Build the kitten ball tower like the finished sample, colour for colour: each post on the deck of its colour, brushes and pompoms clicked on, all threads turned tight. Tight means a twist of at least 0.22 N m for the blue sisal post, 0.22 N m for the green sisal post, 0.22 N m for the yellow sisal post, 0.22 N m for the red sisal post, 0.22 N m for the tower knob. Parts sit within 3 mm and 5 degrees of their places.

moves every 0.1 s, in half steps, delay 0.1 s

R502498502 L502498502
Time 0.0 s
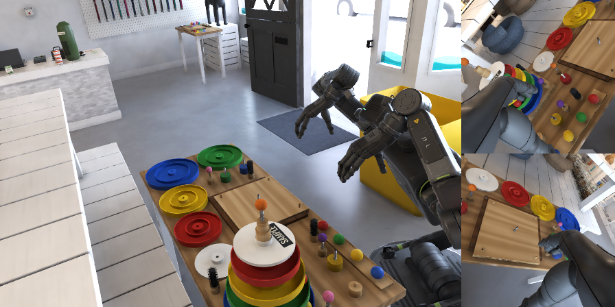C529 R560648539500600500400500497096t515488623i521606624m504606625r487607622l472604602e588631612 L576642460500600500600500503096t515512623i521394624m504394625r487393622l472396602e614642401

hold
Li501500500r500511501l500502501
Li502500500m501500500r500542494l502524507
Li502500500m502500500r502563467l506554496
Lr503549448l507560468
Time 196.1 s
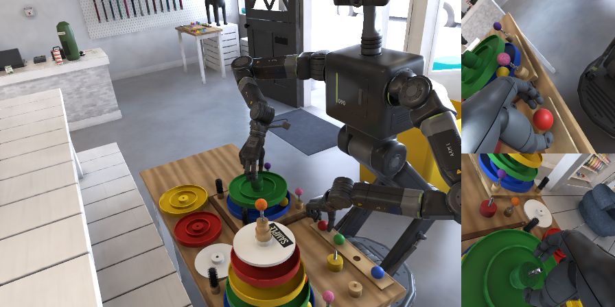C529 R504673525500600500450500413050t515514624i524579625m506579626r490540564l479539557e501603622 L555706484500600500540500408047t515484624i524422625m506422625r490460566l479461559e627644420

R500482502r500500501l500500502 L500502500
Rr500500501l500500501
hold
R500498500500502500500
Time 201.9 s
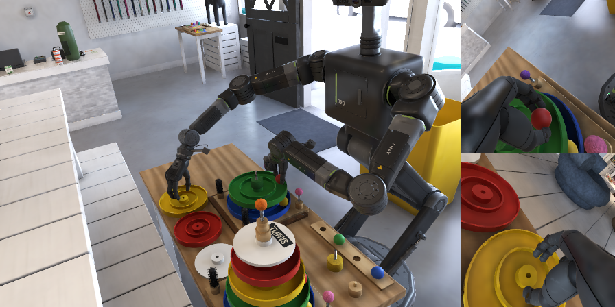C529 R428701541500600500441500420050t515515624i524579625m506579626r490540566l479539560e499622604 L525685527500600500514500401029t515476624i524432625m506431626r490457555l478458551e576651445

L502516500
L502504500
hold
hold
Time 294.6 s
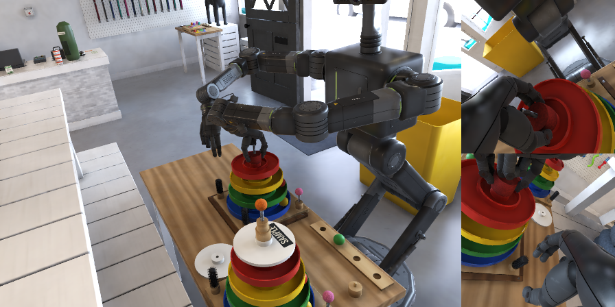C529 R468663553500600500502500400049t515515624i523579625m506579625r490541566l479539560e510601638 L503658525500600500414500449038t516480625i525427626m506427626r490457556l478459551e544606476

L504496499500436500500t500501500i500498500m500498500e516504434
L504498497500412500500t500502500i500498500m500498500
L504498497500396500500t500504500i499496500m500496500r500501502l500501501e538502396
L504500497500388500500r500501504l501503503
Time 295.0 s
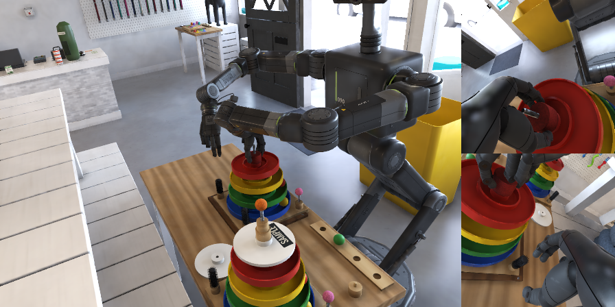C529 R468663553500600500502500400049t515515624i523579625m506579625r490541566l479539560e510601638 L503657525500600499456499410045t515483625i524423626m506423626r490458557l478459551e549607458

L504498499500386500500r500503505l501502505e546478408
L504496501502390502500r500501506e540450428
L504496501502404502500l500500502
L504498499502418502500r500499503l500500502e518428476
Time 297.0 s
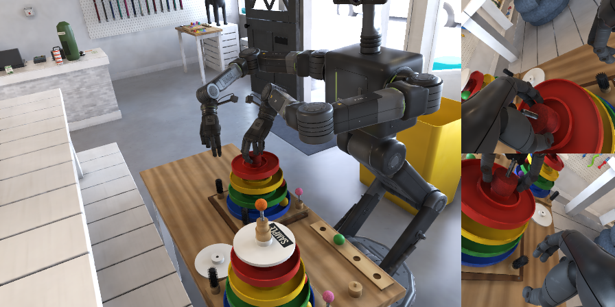C529 R468663553500600500502500400049t515515624i523579625m506579625r490541566l479539560e510602638 L503657525500600500570500572048t515485625i524421626m506421626r490460566l478461560e545604468

hold
L502498500500500500500
Lt500498500i500502500m500502500
Lt500495500i500506500m500506500
L502498500500504500500t500495500
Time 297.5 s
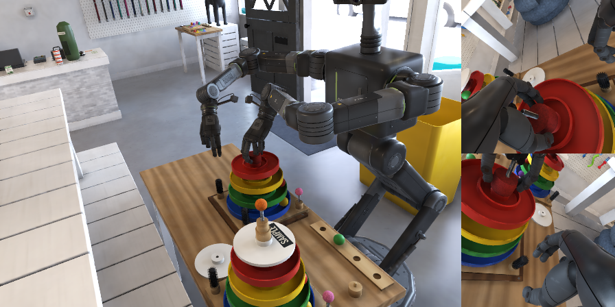C529 R468663553500600500502500400049t515515624i523579625m506579625r490541566l479539560e510602638 L503657525500600500570500572046t515484625i524422626m506423626r490460566l478461560e545604469

Lt500495500i500506500m500506500
L504498497500506500500t500498499i500502499m500502499
L504498497500518500500t500490498i500505499m500505498r500500499l501500498
L502498500500534500500t501482496i499508498m500508497r500500497
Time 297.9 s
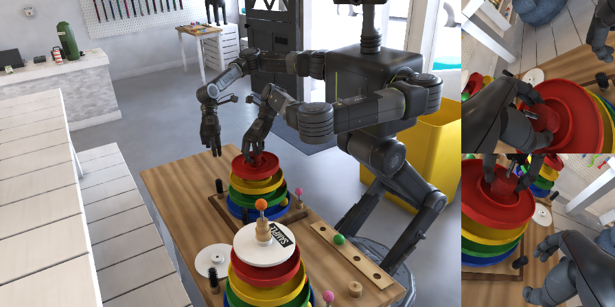C529 R468663553500600500502500400049t515515624i523579625m506579625r490541566l479539560e510602638 L503657525500600499572500569040t516481625i524427625m506427626r490460566l478461560e546604467

L502496500500558500500t501479495i499510498m500509497l501499497
L502496500502582500500i499510498r500500497e524484433
L502496500502600500500i499511498m500509497r500500497l501500497
L502496500502610500500r500500497l500500498e541488415
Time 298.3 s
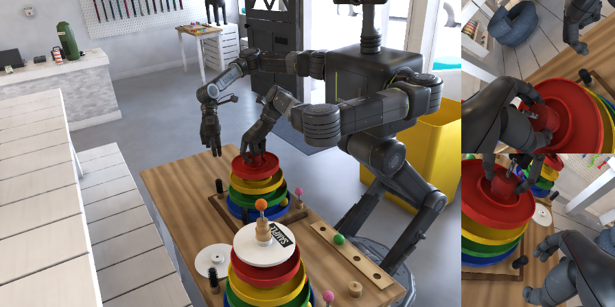C529 R468663554500600500502500400049t515515624i523579625m506579625r490541566l479539560e510602638 L503658526501600499596500530037t516480624i524427625m506428625r490459562l479460556e550602455

L502496500502612500500m500509498r500500497l500500498
L502496500502608500500r500500497l500500498e538482438
L502498500502598500500e524456465
L502498500502584500500r500499498l500499498e514436485
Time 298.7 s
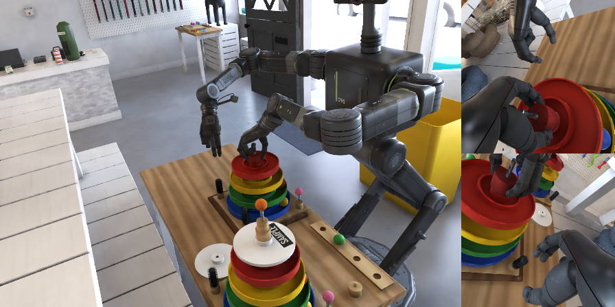C529 R468663553500600500502500400049t515515624i523579625m506579625r490541566l479539560e510601638 L503658526500600499593499463037t516480624i524428625m506428625r490460559l479460554e556600444

L502496500502572500500e506456497
L502496500502570500500
L502496500500570500500t500480495r499499499l500499499e496526503
L502496500500572500500
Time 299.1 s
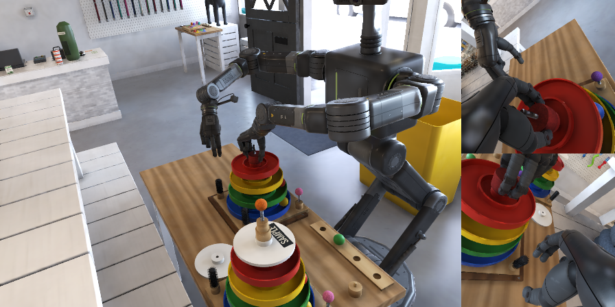C529 R468663554500600500502500400049t515515624i523579625m506579625r490541566l479539560e510602638 L503658526500600500555500417037t516480624i524428625m506428625r491459557l479459552e558594441

L502496500500578500500
L502498500500588500500r500499499e473554540
L500498500500598500500
L500496500498608500500
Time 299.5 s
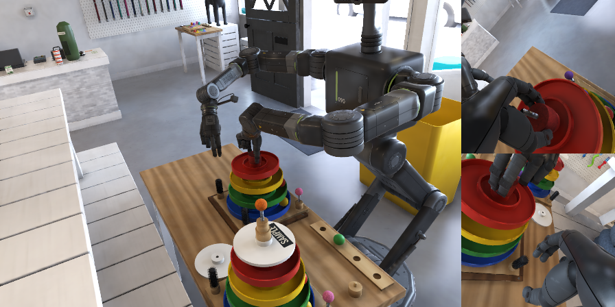C529 R468663553500600500502500400049t515515624i523579625m506579625r490541566l479539560e510602638 L503658526500600500501500400037t516480624i524428625m506428625r490458556l478459551e554605448

L502496500498612500500e452510604
L502498500498610500500
L502496500498600500500
L502496500498578500500t498481496
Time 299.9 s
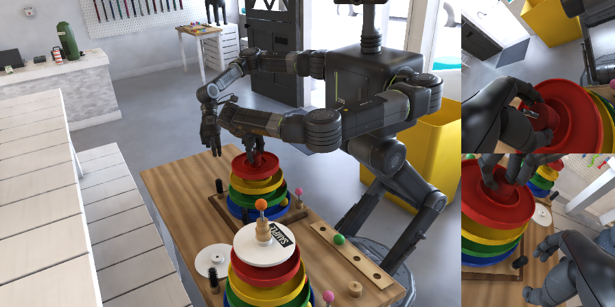C529 R468663554500600500502500400049t515515624i523579625m506579625r490541566l479539560e510601638 L503658526500600501433501426037t517479624i524427625m506428625r490457556l478459551e545606468

L502496500498554500500
L502496500498530500500
hold
hold
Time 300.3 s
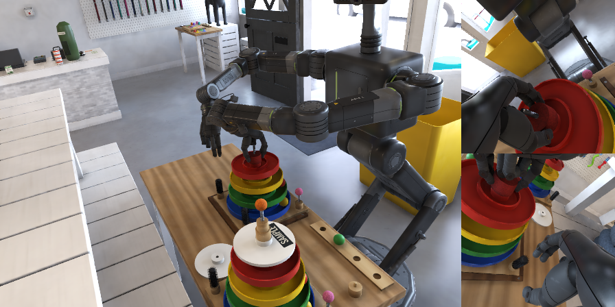C529 R468663553500600500502500400049t515515624i523579625m506579625r490541566l479539560e510601638 L503658526501600502413501451037t517479624i524427625m506428625r490457556l478459551e544606476

L502498500500500500500t497481495
hold
hold
hold
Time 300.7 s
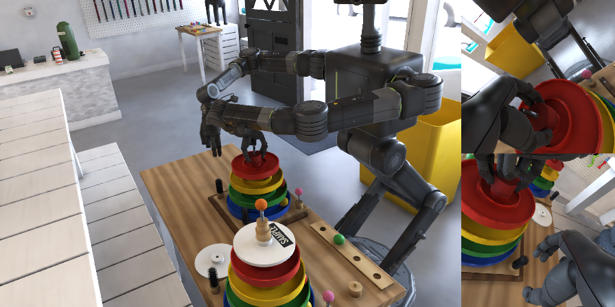C529 R468663553500600500503500400049t515515624i523579625m506579625r490541566l479539560e510601638 L503658526501600503412502452037t516479624i524427625m506428625r490457556l478459551e544606477

hold
L502496500496498503500t498490498i499506499m500505499
L502496500494494503500t500499500i500501500m500501500
L502496500496480501500t500501500i500499500m500499500
L502496500496464501500t500501500i500499500m500499500
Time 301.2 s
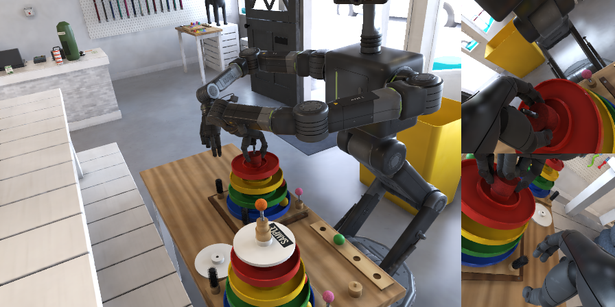C529 R468663554500600500502500400049t515515624i523579625m506579625r490541566l479539560e510601638 L503658526500600501414501449039t516481624i524426626m507427626r490457556l478459551e544606475

L502498498498436500500t500501500i500498500m500498500
L504498497498412500500t500502500i500497500m500498500e528506407
L505498495500396500500t500503500i500496500m500496500
L506498497500390502500r500500501e546490394
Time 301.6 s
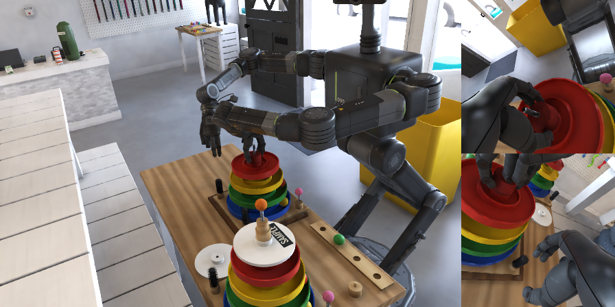C529 R468663554500600500502500400049t515515624i523579625m506579625r490541566l479539560e510601638 L502658526500600500440500420043t516482624i524424626m507425626r490457556l478459551e547608464

L504498499500388502500r500502502l500501502
L502498502500392500500r500502506l501502505e538452430
L502498502502406500500r500500505l500501504e528432454
L504498499502420502500t499500500i499500500r500500503
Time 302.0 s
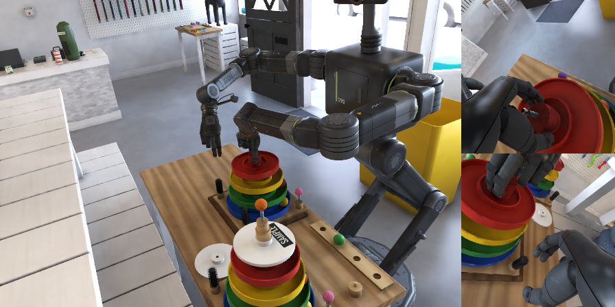C529 R468663553500600500502500400049t515515624i523579625m506579625r490541566l479539560e510601638 L503658526500600499521499402048t516485624i524421626m507422626r490459560l479460555e557599443

L504496499500428502500r500500502l500500502
L504498499502430500500r500500502
L504498499502432500500r500500502e499478506
L504498499500434500500r500500502l500500502e494528503
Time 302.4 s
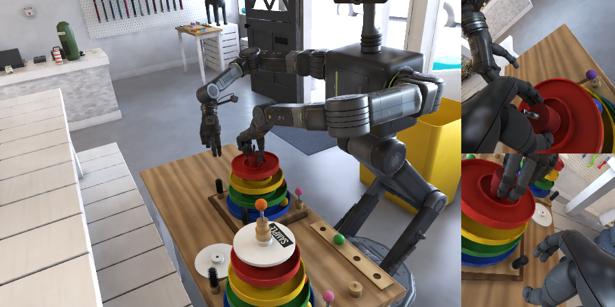C529 R468663554500600500502500400049t515515624i523579625m506579625r490541566l479539560e510601638 L503658526500600499562500421048t515485624i523421626m507422626r490459563l478460557e558588443

L502498500500426500500r500500502e490566502
L500498498500408500500e478566524
L500498500500392500500r500501501l501500501
L500494502500386502500
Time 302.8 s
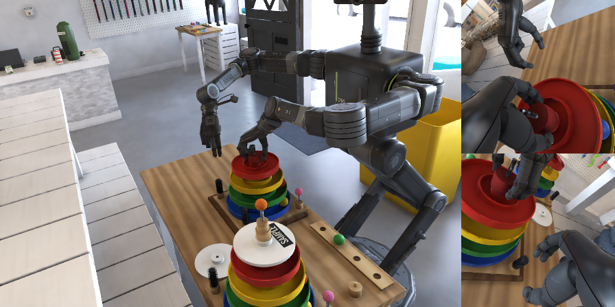C529 R468663553500600500502500400049t515515624i523579625m506579625r490541566l479539560e510601638 L503658525501600500596499472048t515485624i523421626m507422626r490459565l478460559e555599447

L502496502498386502500l501501501e455508588
L502498500498394500500
L502498500498406500500e468526583
L504498499498428498500
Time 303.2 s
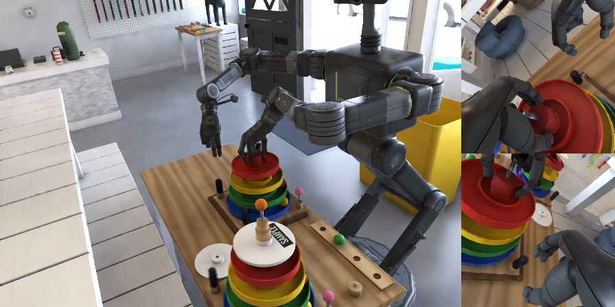C529 R468663554500600500502500400049t515515624i523579625m506579625r490541566l479539560e510601638 L503658526500600500588500547048t515485624i523421626m507422626r490460566l479461560e547602463

L504498499498452498500
L504498497500478500500
hold
hold
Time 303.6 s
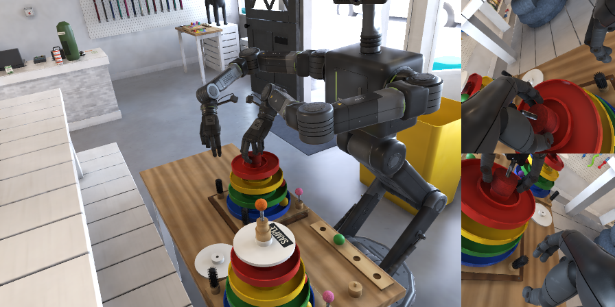C529 R468663554500600500502500400049t515515624i523579625m506579625r490541566l479539560e510601638 L503657526500600500571500570048t515485624i523421626m507422626r490460566l479461560e545605468

hold
Lt500498500i500502500m500503500
L502498500500504500500t500495500i500505500m500506500
Lt500495500i500505500
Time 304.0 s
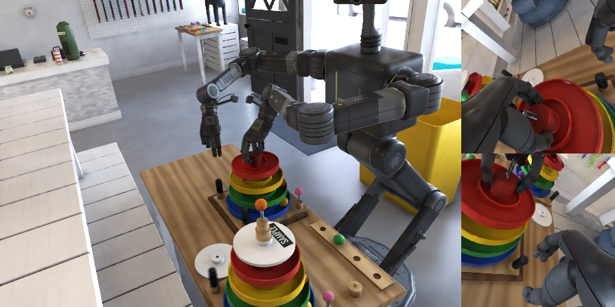C529 R468663553500600500502500400049t515515624i523579625m506579625r490541566l479539560e510601638 L503658526500600500572500570044t515483624i523423626m507425626r490460566l479461560e545605468

L504498499500508500500t500495500i500506500m500506500
L504498499500520500500t500501500i500506500m500501499
L502498500500538500500i500506500
L502498500500564500500t500492499i500503499m500505498l500500499e516484452
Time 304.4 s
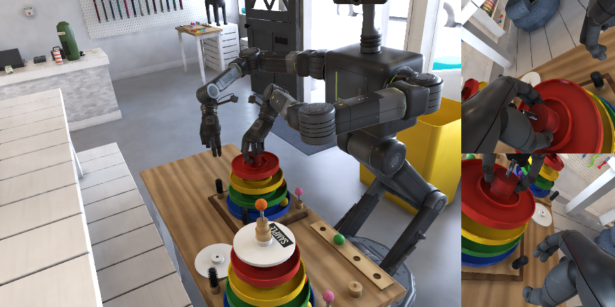C529 R468663553500600500502500400049t515515624i523579625m506579625r490541566l479539560e510601638 L503658526500600500581500559041t515483625i524429626m507426626r490460566l479461560e546604465

L504498499500588500500t501484497i500505498m500509498r500500497l500500497
L506498499500602500500t501483497i499505498l501500497
L506498499502608500500t500483497i499507499m499509498r500500497e542490417
L504498499502610500500t500482496i499509498m499510497r500500497l501499497
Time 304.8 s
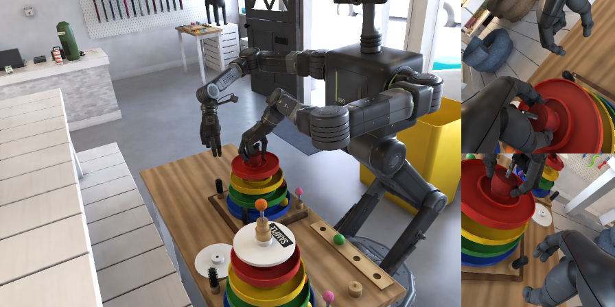C529 R468663553500600500502500400049t515515624i523579625m506579625r490541566l479539560e510601638 L503658526500600499600500495037t516480624i523428625m506427625r490460563l479461557e553601449

L504498499502608500500t500480495i499510498m500511497r500500497e535478445
L504498497502596500500r500500497l500500498e524454465
L504498497502582500500r500500497l500500498e512448488
L502496498502572500500l500500498
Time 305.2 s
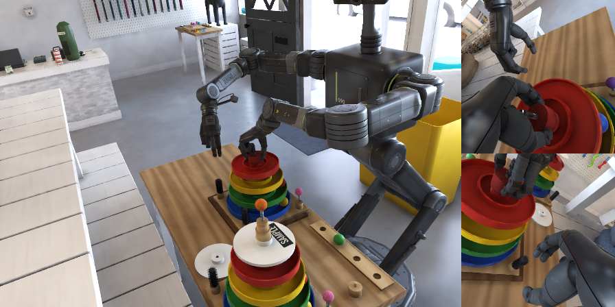C529 R468663554500600500502500400049t515515624i523579625m506579625r490541566l479539560e510602638 L503658526500600499574500433037t516479624i523429625m507427625r491460559l479461554e558594441

L502496498502570500500
L502498498502570500500r499499498l500499499
L502496498500572500500t499481496l500499499
L502498498498580500500t499486497i499507499m500509498l500499499
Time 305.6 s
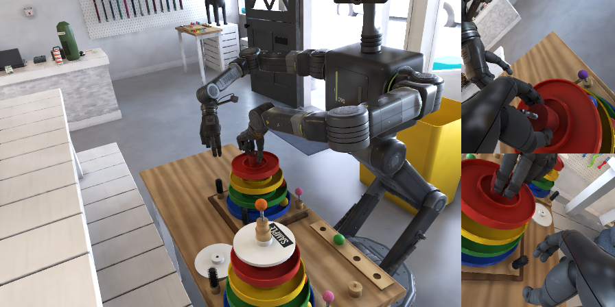C529 R468663553500600500502500400049t515515624i523579625m506579625r490541566l479539560e510601638 L503658526500600500534500406037t516480624i524429625m507427625r490460557l479460552e558600442

L500498498498594500500t499484496i499508498r500498499l500499499
L500498498500604500500t499481496i499510498m499511497e458532573
L502498500500610500500
L502498500500610500500r500498499
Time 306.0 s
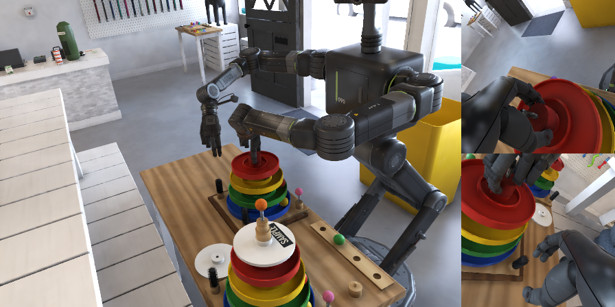C529 R468663553500600500502500400049t515515624i523579625m506579625r490541566l479539560e510602638 L503658525499600501466500406037t516480624i524429625m506427625r490458556l478459551e551608454

L502498500498606500500e458494613
L502496500498594500500
L502496500498572500500
L502496500498546498500
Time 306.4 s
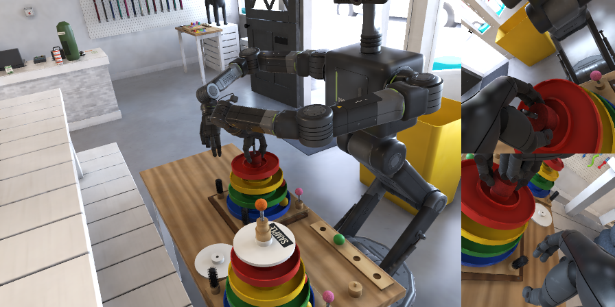C529 R468663554500600500502500400049t515515624i523579625m506579625r490541566l479539560e510601638 L503658525500600502416501445037t516479624i524429625m506427625r490457556l478459551e544607473

hold
hold
Lt498481495
hold
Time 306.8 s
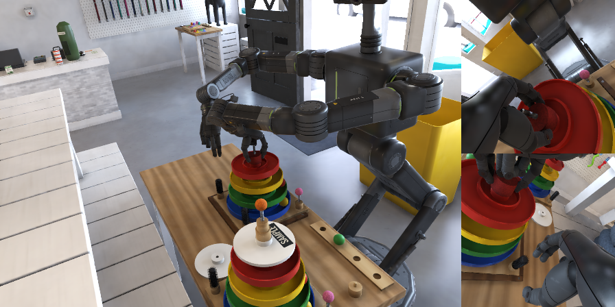C529 R468663553500600500502500400049t515515624i523579625m506579625r490541566l479539560e510601638 L503658525501600501412501453036t516479624i524428625m506427625r490457556l478459551e544607477

Lt498485497i499508498m500508498
Lt500494499i500503499m500503499
L502496502498496502500t500501500i500499500m500499500
L502498502498480502500t500501500i500499500m500499500
L502498500498462500500t500502500i500498500m500498500e509498462
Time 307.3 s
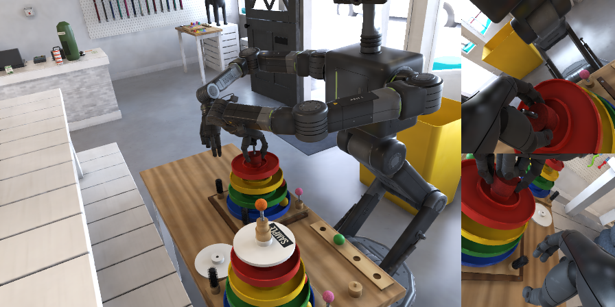C529 R468663554500600500502500400049t515515624i523579625m506579625r490541566l479539560e510601638 L503658526500600501413500451039t516481624i524427625m506426626r490457556l478459551e544607475

L504498497500434500500t500502500i500498500m500497500
L504498497500408500500t500504500i500495500m500496500r500501501l500500501
L504498497500388500500t500504500r500502504l500500503e541504389
L504498497500380500500t499502500i499497500r500501503l500501503
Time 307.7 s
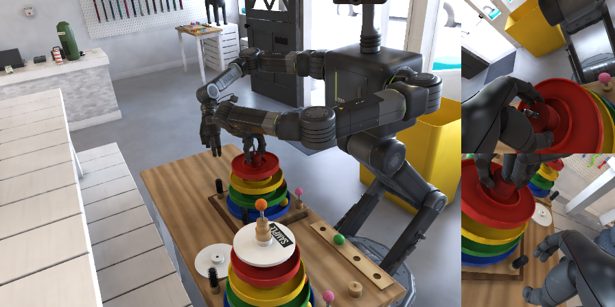C529 R468663554500600500502500400049t515515624i523579625m506579625r490541566l479539560e510601638 L503658526500600500439500421045t516484624i524424625m506423626r490457556l478459551e547608463

L504496499500388500500t499500500r500502506l501502505e545474411
L504496501502402502500r500501504l500501503e537452434
L502496502502410502500r500500504l500500503
L502496500502420502500r500500502l500500502
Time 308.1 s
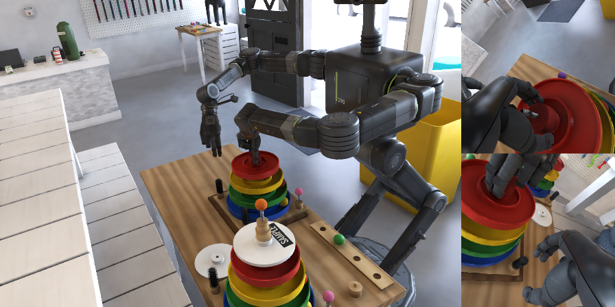C529 R468663553500600500502500400049t515515624i523579625m506579625r490541566l479539560e510601638 L503658526500600499520499402049t515485624i523421625m506422626r490459562l478460556e557599443

L504498499502430500500r500500502e509430494
L504498499500432500500r500500502l501500501e503430508
L504498499500432500500r500500502l501500501e499474506
L502496502500428500500e496532499
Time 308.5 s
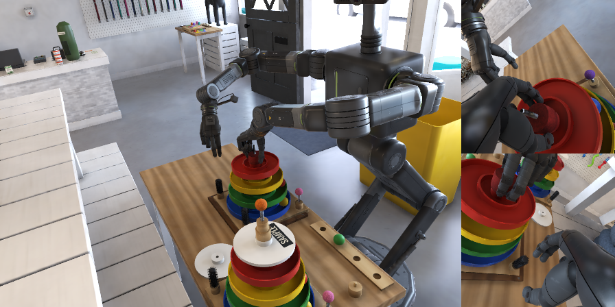C529 R468663554500600500502500400049t515515624i523579625m506579625r490541566l479539560e510601638 L503658526500600499565500424049t515485624i523421625m506422626r490459565l479460558e558587443

L502500500502424500500r500501501l500501501e490572502
L498496498500414502500e483558517
L500498498500400500500
L500496500500390500500
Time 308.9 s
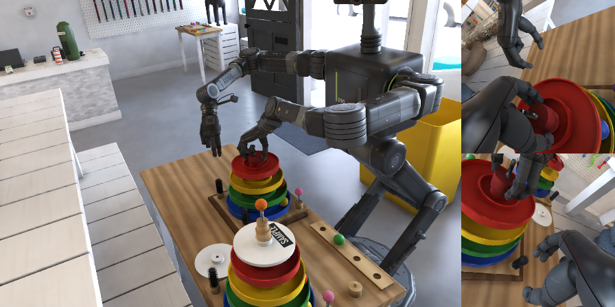C529 R468663553500600500502500400049t515515624i523579625m506579625r490541566l479539560e510601638 L503658525500600500596500470049t515485624i523421625m506422626r490460566l479461560e555598446

L502496502498388500500e455506586
L502498502498394500500
L502498500498418500500e472534570
L504498497498446500500
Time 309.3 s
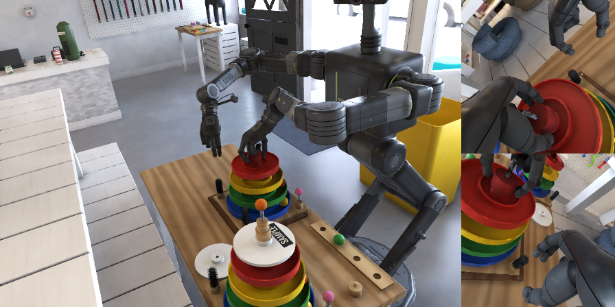C529 R468663554500600500502500400049t515515624i523579625m506579625r490541566l479539560e510601638 L503658526500600500590500543049t515485624i523421625m506422626r490460566l479461560e547602461

L506500497498472500500
hold
hold
L502498500
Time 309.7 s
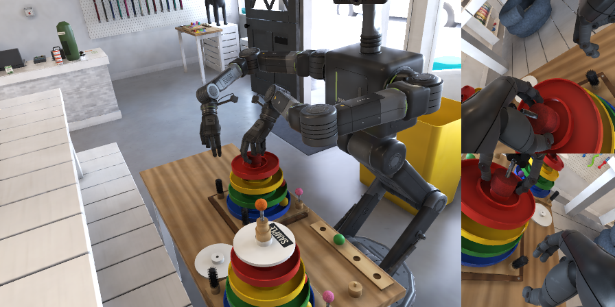C529 R468663553500600500502500400049t515515624i523579625m506579625r490541566l479539560e510601638 L503658526499600500581501558049t515485624i523421625m506422626r490460566l479461560e546604464

Lt500499500i500501500m501502500
L502498500500502500500t500495500i500505500m501506500
L502498500500504500500t500495500
L502498498500504500500t500495500i500505500m500506500
L504498497500504500500t500501500i500505500m500500499
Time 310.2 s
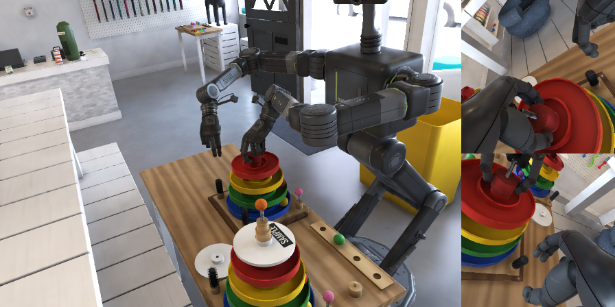C529 R468663553500600500502500400049t515515624i523579625m506579625r490541566l479539560e510601638 L503658526500600499582501557041t515482625i523426625m507426626r490460566l479461560e546604464

L504498499500516500500t500501500i500505500
L502498500502534500500t500497500i500501500m500503499
L502498500502562500500t501489499i500504499m499507499r500499498l500500499
L504498499500588500500t501484497i499507498m499510498r500500497l501500497
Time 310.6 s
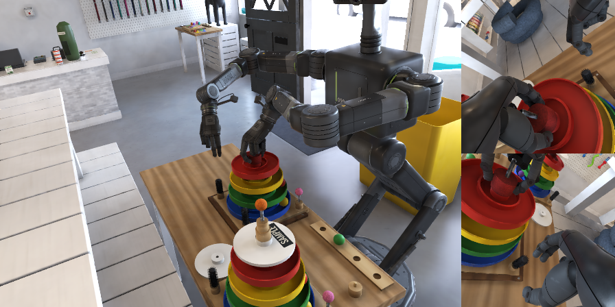C529 R468663554500600500502500400049t515515624i523579625m506579625r490541566l479539560e510601638 L503658526500600500588500547040t515482625i524428626m507426625r490460566l479461560e547604461

L504498499500606500500r500500497e540490418
L504498497500614500500t500484496i499508498r500500497l501499497
L504496497502606500500t500482496i499509498m500510497r500500497e538482438
L504496497502590500500t500481496i499510498m500511497r500500497l500500498e524454465
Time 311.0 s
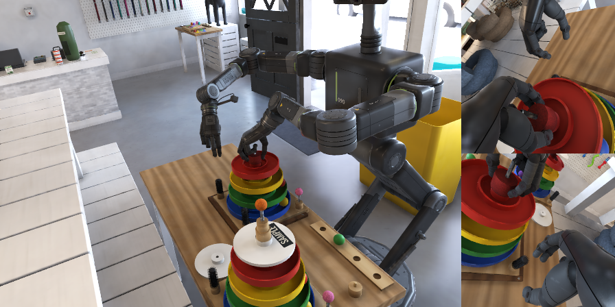C529 R468663553500600500502500400049t515515624i523579625m506579625r490541566l479539560e510602638 L503658526500600499596500471037t516480624i523428625m506427625r490460562l479461556e556601444

L504496497502580500500r500500497l500500498e514426485
L502496498502574500500r500500497l500500498e506438499
L502496498502572500500l500499498
L502496498502570500500t499481496r499499498l500499498
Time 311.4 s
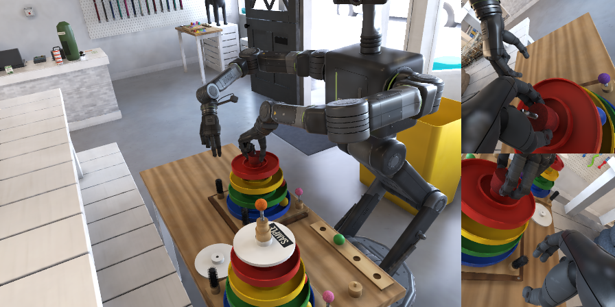C529 R468663554500600500502500400049t515515624i523579625m506579625r490541566l479539560e510601638 L503658526500600499565500424036t516480624i523429625m506428625r491460559l479460553e558592442

L502496498502572500500
L502496498500580500500
L502496498498588500500r500499499l500499499
L502496498498596500500e466538559
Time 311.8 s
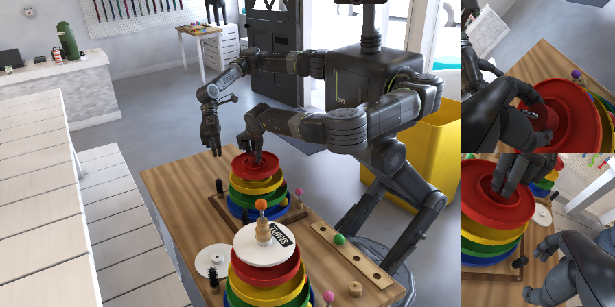C529 R468663553500600500502500400049t515515624i523579625m506579625r490541566l479539560e510601638 L503658525500600500518500402036t516479624i524428625m506428625r490459557l478459552e556604445

L502496498500608500500
L502496498500618498500r500499499
L502496498500618498500e451498623
L502496500498604500500
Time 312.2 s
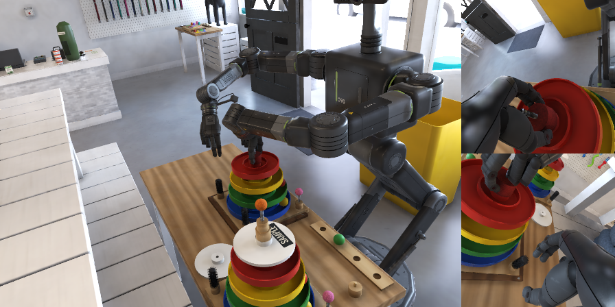C529 R468663554500600500502500400049t515515624i523579625m506579625r490541566l479539560e510601638 L503658525500600501446500416036t516479624i524428625m506428625r490458556l478458551e547607464

L502496500498580500500
L502496500498552500500t498482495m501511496r500499500
L502496500498526500500
hold
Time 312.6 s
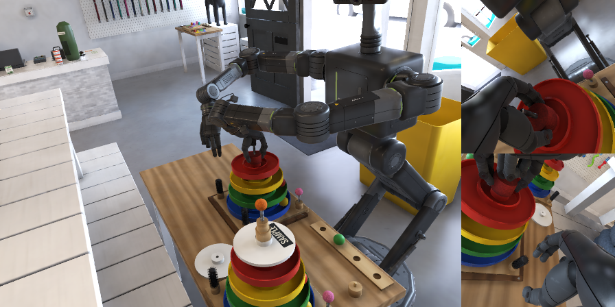C529 R468663553500600500502500400049t515515624i523579625m506579625r490541566l479539560e510601638 L503658525500600501412501452036t516479624i524429625m506428625r490457556l478458551e544606476

L502494498498502500500
hold
Lt499485497i499509498m500510497
L502494500498498500500t500494499i499504499m500504499
